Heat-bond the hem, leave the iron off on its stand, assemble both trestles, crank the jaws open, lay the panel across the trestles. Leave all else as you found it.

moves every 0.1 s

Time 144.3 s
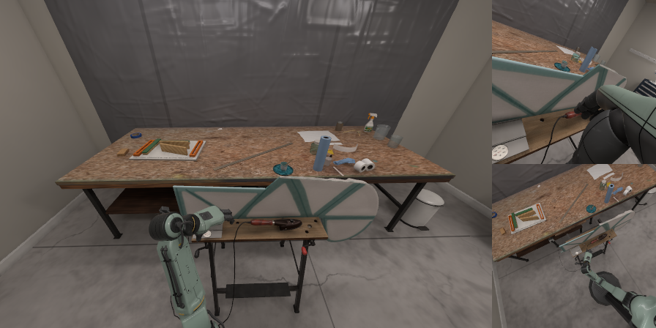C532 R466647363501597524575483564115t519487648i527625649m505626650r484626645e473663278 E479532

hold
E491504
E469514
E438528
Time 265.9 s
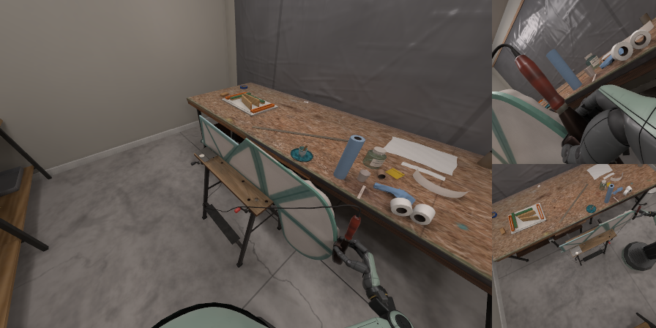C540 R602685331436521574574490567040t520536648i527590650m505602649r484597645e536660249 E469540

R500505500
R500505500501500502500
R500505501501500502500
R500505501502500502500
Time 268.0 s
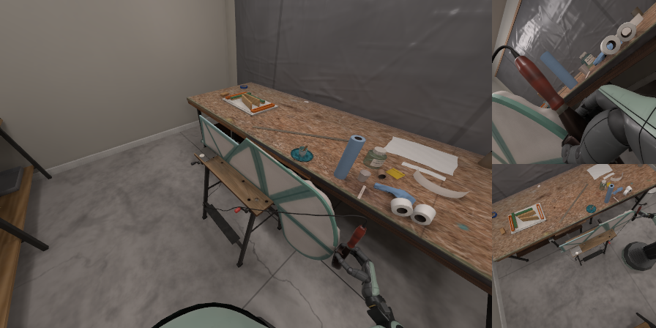C540 R604692326435513575575492566041t520536648i527590650m505602649r484597645e542657248 E469540

R486488485495499494500
R481488486495499493500
R477489487494499493500
R475489486493498493500
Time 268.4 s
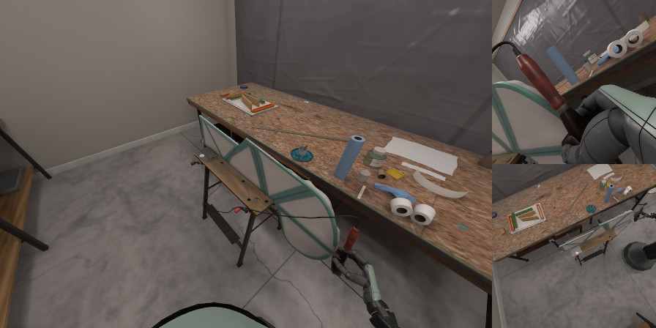C540 R596688320436527572573491568040t520536648i526590650m505602649r484597645e529664245 E469540

R474488484492498492500
R471486485491498490500
R468486489491498489500
R465488501490497489500
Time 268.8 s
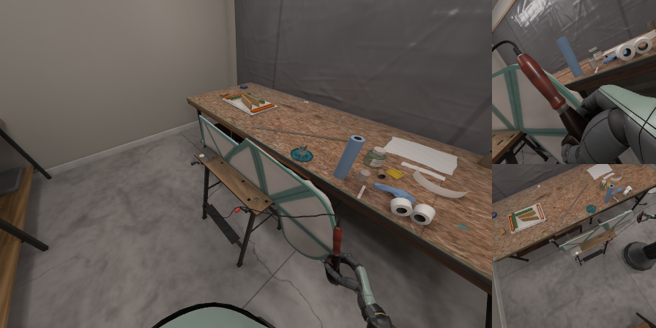C540 R584684314440546566570490571041t520536648i526590650m505602649r484597645e513668242 E469540

R463489514490497489500
R464489525490497489500t501529489i500490499
R465490532490498490500
R466491535491498490500
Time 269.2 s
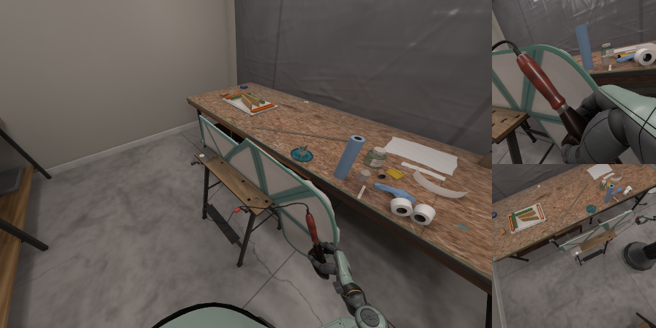C540 R568681323447566554566491575041t520536648i527590650m505602649r484597645e501670242 E469540

R466492536492498490500
R467492535492498490500
R468492533492498490500
R469492532492498491500
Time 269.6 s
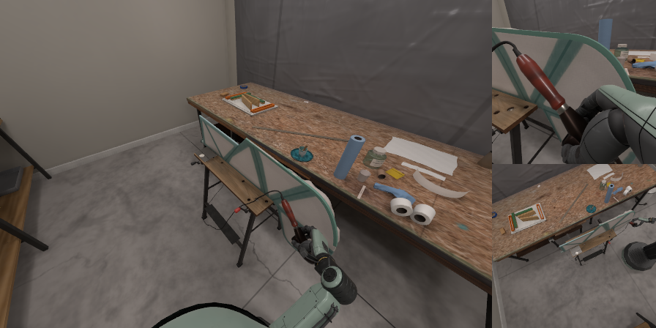C540 R554679338457580542563493578041t520536648i527590650m505602649r484597645e497670242 E469540

R470492532492499491500
R471492532492499491500
R470493532493498491500
R470493532493498491500
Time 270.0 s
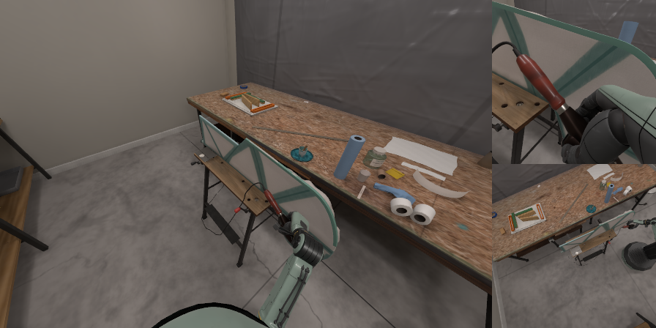C540 R541676352468590530560495580041t520536648i527590650m505602649r484597645e499669247 E469540

R469494534492498492500
R468495537493499492500
R470498537494499493500
R473500536495498495500
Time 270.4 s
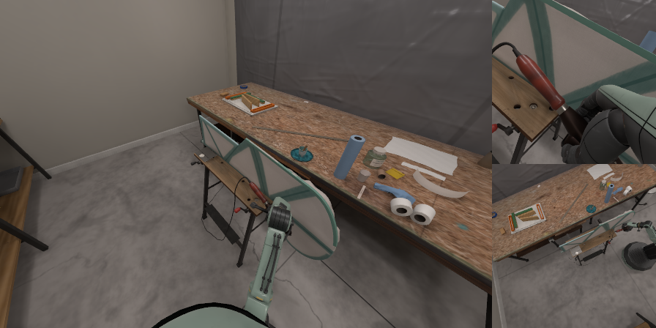C540 R528676367480596518558497581041t520536648i527590650m505602649r484597645e501668260 E469540

R476501536497499496500
R478502536498499497500
R479503536498499497500
R480504536499500498500
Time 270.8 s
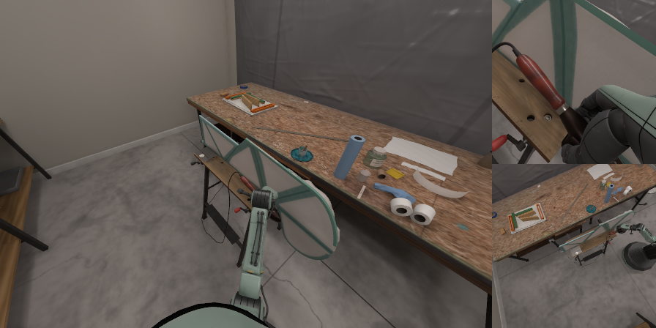C540 R518678383485598512557499582041t520536648i527590650m505602649r484597645e500664274 E469540

R480504535500500498500
R480504535499499498500
R480504536
R481505536500500498500
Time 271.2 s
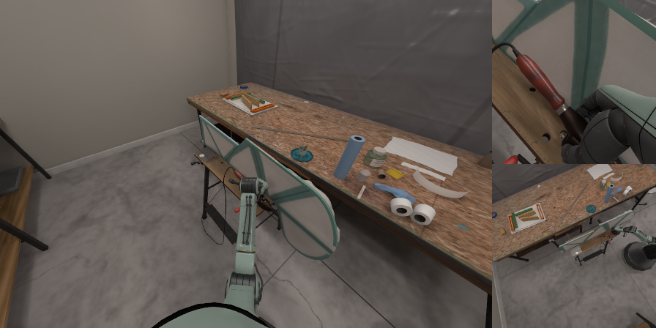C540 R509680399487599509556500583041t520536648i527590650m505602649r484597645e497658287 E469540

R481505536499500498500
R481504536499500498500t500529489i500490498r500494500
R481504536500500498500
R481505536500500498500
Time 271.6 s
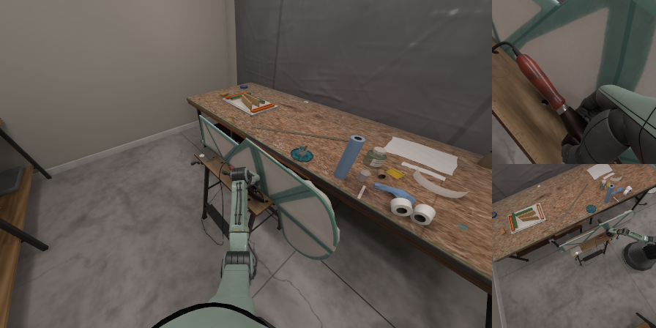C540 R500684415491599506556500583040t520536648i527590650m505602649r484597645e493650300 E469540

R481504535500500498500
R483504532500500499500
R488502523500500499500
R494500513
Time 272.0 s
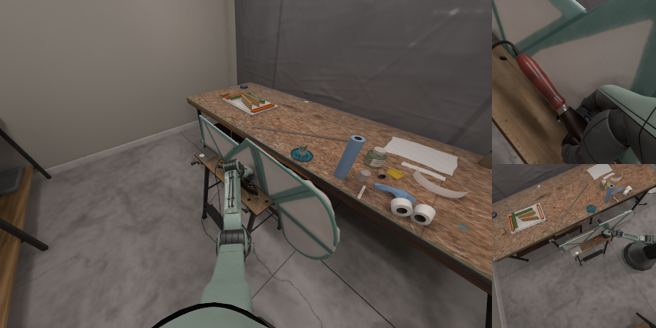C540 R493686428493600504556501583040t520536648i527590649m505602649r483597645e489639312 E469540

R498498505
R501498501
hold
hold
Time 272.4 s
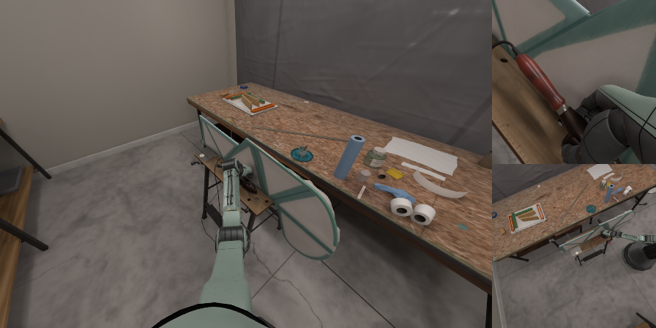C540 R492686429493600504556500583040t520536648i527590649m505602649r483597645e489638313 E469540

R501498500500500500500
R502498498
R506496490501500501500
R512494480
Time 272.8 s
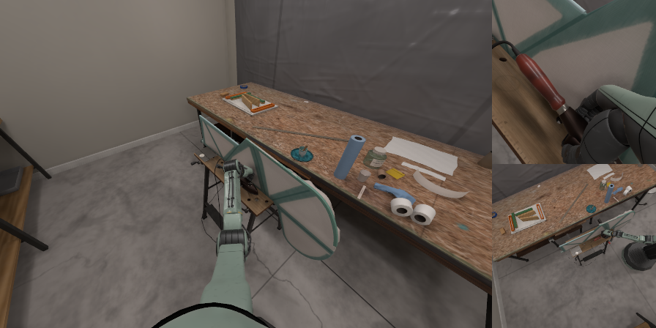C540 R494686426493600505555500583040t520536648i527590649m505602649r483597645e489640311 E469540

R517493470501500502500
R519492465502501502500
R520492463502501502500
R520492463501500502500
